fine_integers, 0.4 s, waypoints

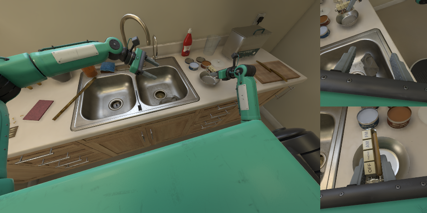R 602 -552 1009, 77 9 -63, 11 -99 -1, 28. L 573 -125 1146, -21 -81 -55, -87 41 -27, 70. Camera 124 -22 1505, 53 -15 -83, -28 -96 0
60215,-55201,100940,-27865,-1502,-13172,2825,57339,-12451,114573,10945,-20336,9112,6974

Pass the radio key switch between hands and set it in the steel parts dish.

60294,-55399,100610,-27912,-1439,-13237,56,57321,-12389,114585,10930,-20331,9110,6975
